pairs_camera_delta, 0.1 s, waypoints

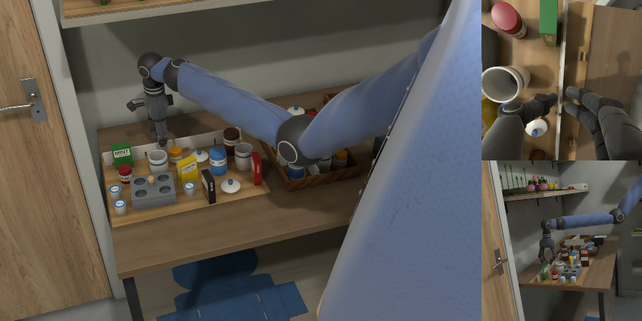R -250 -72 1602, 0 72 69, -29 -66 69, 12, tips 0 -18 176, 15 17 178, -15 17 178. Base. Camera 1021, -2 -78 -63

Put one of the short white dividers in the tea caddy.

position x=+0 y=+10 z=+9 rotation rx=-0.2 ry=+0.2 rz=-0.2 grip=+1 thumb thumb_x=+0 thumb_y=+1 thumb_z=+0 index index_x=+0 index_y=+0 index_z=+0 middle middle_x=+0 middle_y=+0 middle_z=+0 | base forward=+0 left=+0 turn_left=+0.0
